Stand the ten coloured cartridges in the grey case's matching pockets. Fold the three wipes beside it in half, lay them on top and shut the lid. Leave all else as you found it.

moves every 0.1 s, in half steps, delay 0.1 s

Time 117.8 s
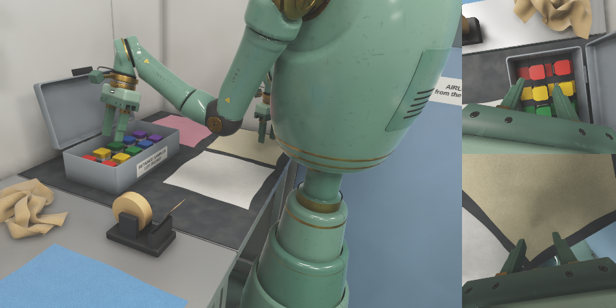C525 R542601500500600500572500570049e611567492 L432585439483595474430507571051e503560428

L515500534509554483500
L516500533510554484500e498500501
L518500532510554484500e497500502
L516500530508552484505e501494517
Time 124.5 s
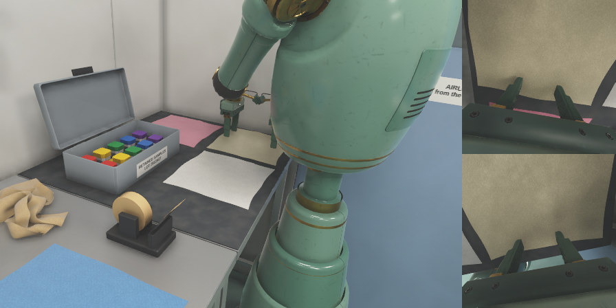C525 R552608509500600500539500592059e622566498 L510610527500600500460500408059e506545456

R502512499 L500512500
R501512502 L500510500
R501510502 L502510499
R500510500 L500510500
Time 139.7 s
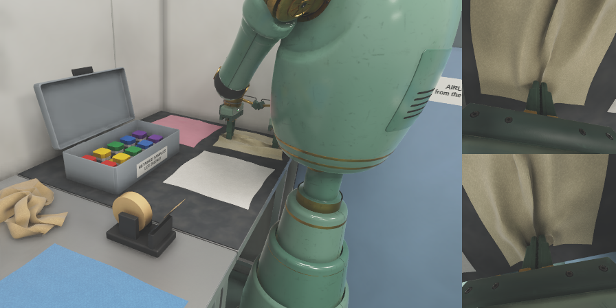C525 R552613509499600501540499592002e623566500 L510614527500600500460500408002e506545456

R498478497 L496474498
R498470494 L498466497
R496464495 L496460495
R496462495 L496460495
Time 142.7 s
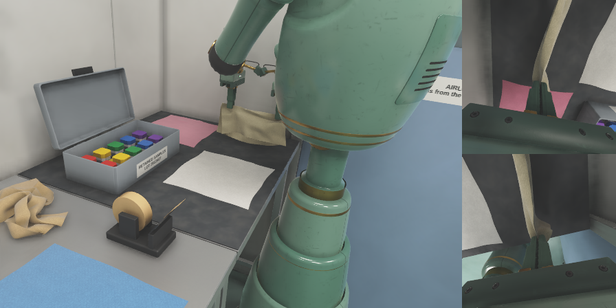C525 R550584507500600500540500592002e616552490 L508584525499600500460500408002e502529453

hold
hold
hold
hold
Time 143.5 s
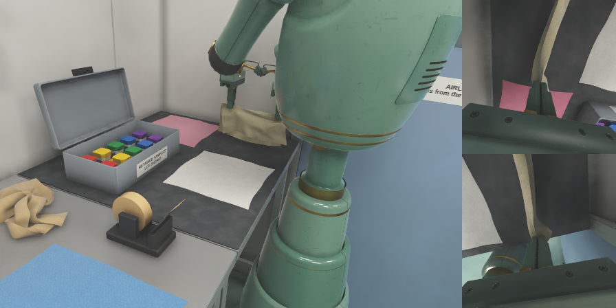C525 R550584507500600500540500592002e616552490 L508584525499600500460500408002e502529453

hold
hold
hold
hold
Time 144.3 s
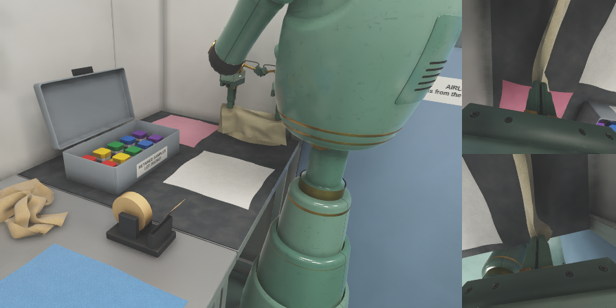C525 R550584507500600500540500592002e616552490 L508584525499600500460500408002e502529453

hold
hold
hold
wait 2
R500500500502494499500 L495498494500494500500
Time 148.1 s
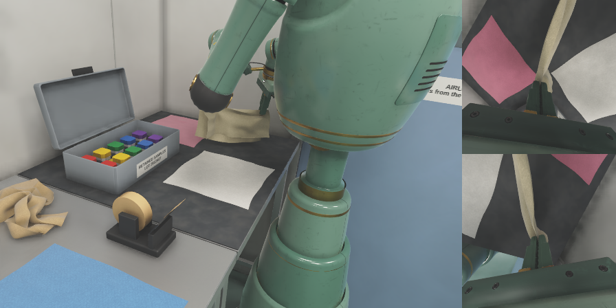C525 R536581512489598519472479594002e611548512 L493579500489598519527521406002e496543421

B496505500
B489512500
R502498499 B484517500
B484517500
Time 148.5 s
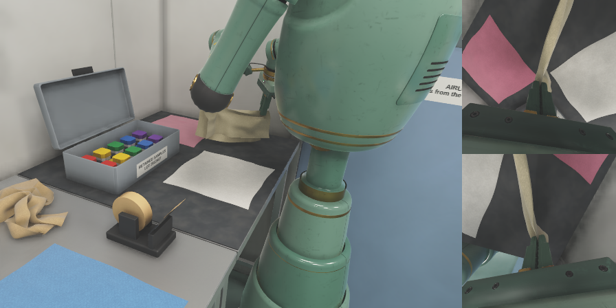C525 R536582511489598518473480594002e611548508 L493579498489598518527521406002e495543417

B488513500
B494506502
B499501510
B500500524
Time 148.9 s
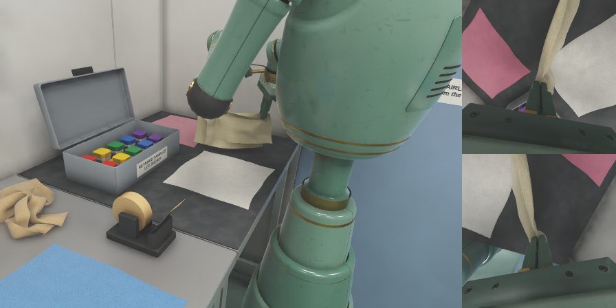C525 R536581502489598519472479594002e610548501 L492579489489598519527522406002e495543410

B500500539
B500500551
B500500561
B500500568
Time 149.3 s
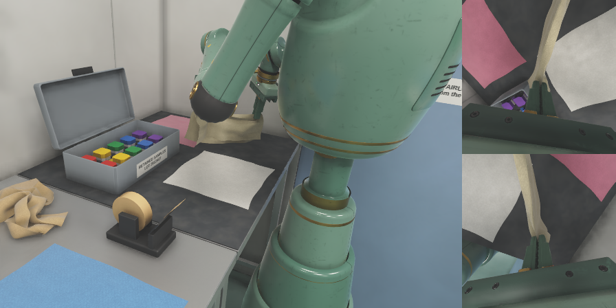C525 R528581498487598517462479590002e603548505 L486579480487598517537521409002e498543402

B500500571
B500500571
B500500568
B500500562
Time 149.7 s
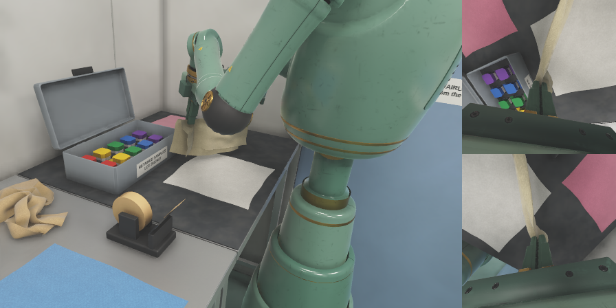C525 R515581487484598514444479580002e586548509 L478579461483598514555521419002e505543386

B500500551
B500500539
B500500524
hold
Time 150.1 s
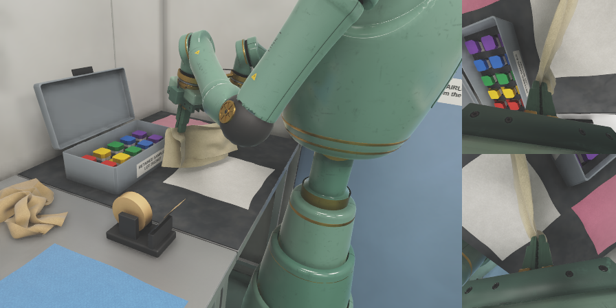C525 R507581477482598512432479571002e573548510 L474579445481598511567521429002e513543376

hold
B500500500
hold
hold
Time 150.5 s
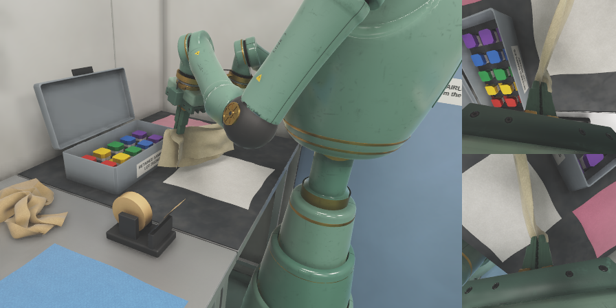C525 R506581475482598511431479569002e572548510 L474579444481598511568521430002e514543375

hold
hold
hold
hold
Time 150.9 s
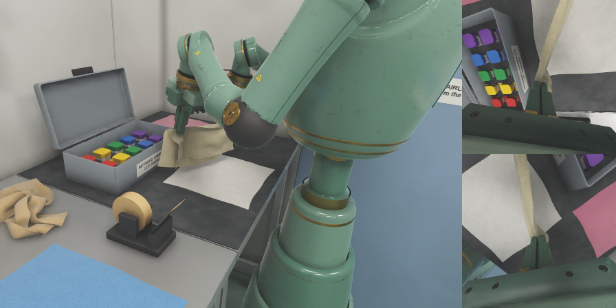C525 R506581475482598511431479569002e572548510 L474579444481598511568521430002e514543375

hold
hold
hold
hold
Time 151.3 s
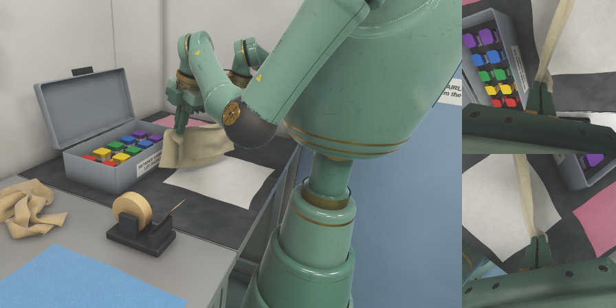C525 R506581475482598511431479569002e572548510 L474579444481598511568521430002e514543375

hold
hold
hold
hold
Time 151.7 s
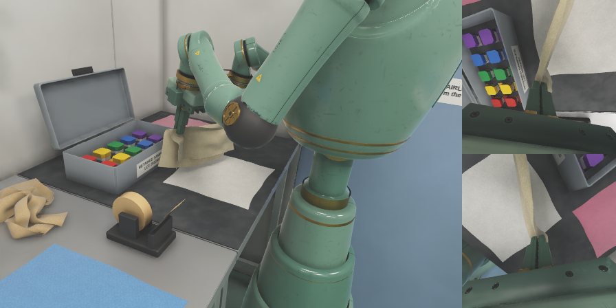C525 R506581475482598511431479569002e572548510 L474579444481598511568521430002e514543375

hold
hold
hold
hold
R492492499501496502500 L496492495501496502500
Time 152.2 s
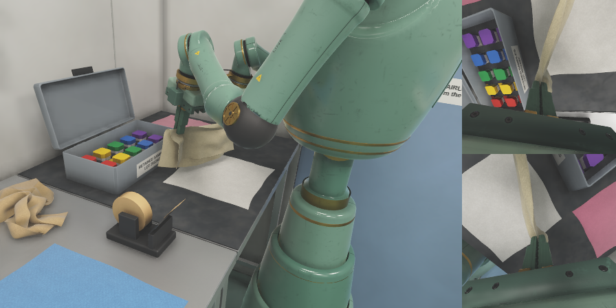C525 R506581475482598511431479569002e572548510 L474579444481598511568521430002e514543375

R482484499502492503500 L493486491504492502500
R474476500505488503500 L487480487505488503500
R466468499507486505500 L484472482505484503500
R458462498507482505500 L479466481507482505500
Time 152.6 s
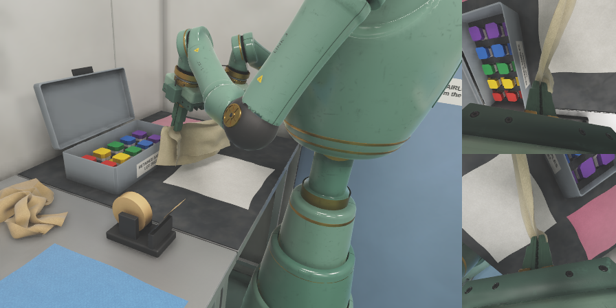C525 R501577475479597513427476564002e569547510 L472575442478597513573525436002e514543373

R453458499508480507500 L478464479508480507500
R450456499509480508500 L478466479508478507500
R449456500509478508500 L477466480508478507500
R447462501508478507500 L476470483509478508500
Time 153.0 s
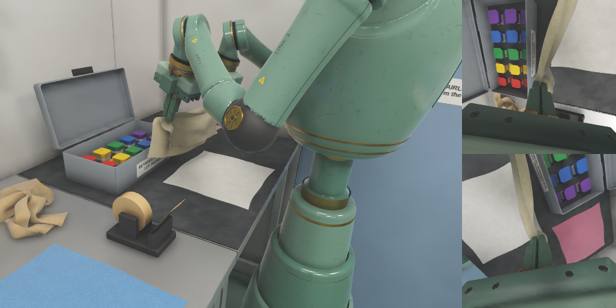C525 R491568475472595515420468551002e560545508 L467568437472595514580532449002e514543371

R444466503508480507500 L472476487509480508500
R441472503507486509500 L459480494506486508500
R438480506505492509500 L449482500505492509500
R436488510503496510500 L441490506505496509500
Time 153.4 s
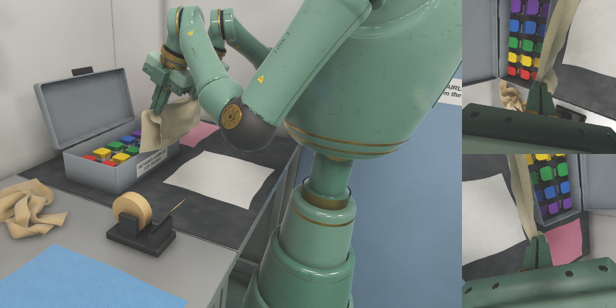C525 R478562476465592516416461538002e549540510 L459563435465592516584539462002e513543370

R436496513503498510500 L439496510503498508500
R436500513502498509500 L440498512503498508500
R437500511502498509500 L440500512505498509500
R439500513503498510500 L440500512505498509500
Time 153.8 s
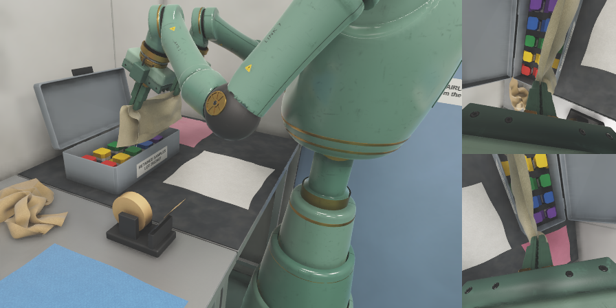C525 R464561478460590518418456536002e541534511 L446562437459590517582544464002e506539371

R436500513503498510500 L440500512505498509500
R436500513502498509500 L440500512505498509500
R437500514502496509500 L440500512505498509500
R437504514503496510500 L440502512503498508500
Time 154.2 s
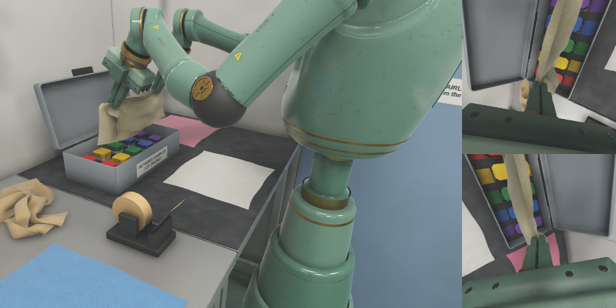C525 R450562481454587519420451533002e534528511 L432562439454587519580550467002e500535373

R442506513505498509500 L443506512503498508500
R453514512503500508500 L453514512505500509500
R465522510502500509500 L466522509502500509500
R478524507 L479522506502500506500
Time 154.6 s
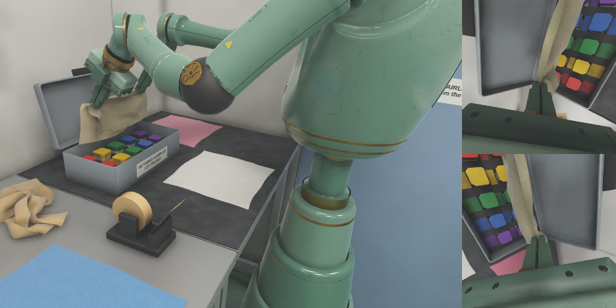C525 R438564483449584521422445531002e528523509 L421565441449584520578555469002e496530376

R487518506502498506500 L489518506502500506500
R495510504 L495512504
hold
hold
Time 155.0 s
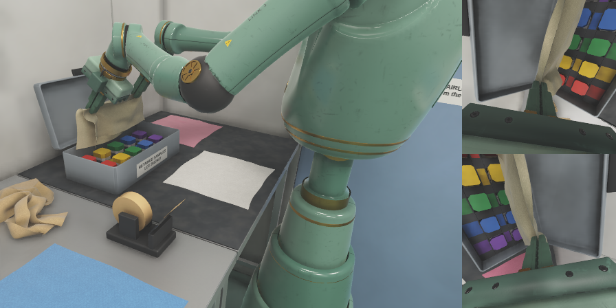C525 R435567484446582521424442530002e528522508 L418568442446582521576558470002e495530377

hold
hold
hold
hold
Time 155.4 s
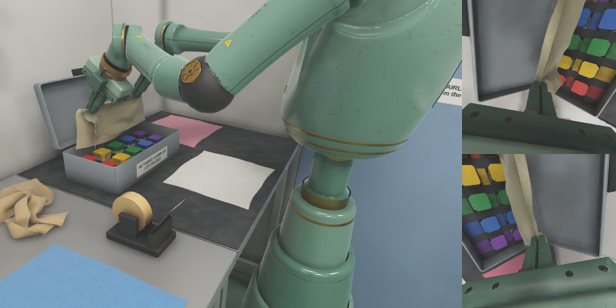C525 R435568484447582521424443530002e528522508 L418568442446582521576558470002e495530377

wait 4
R496500501 L497500502
R492502503 L492500503
R487504506500502500500 L487502506
R483504508 L483504508
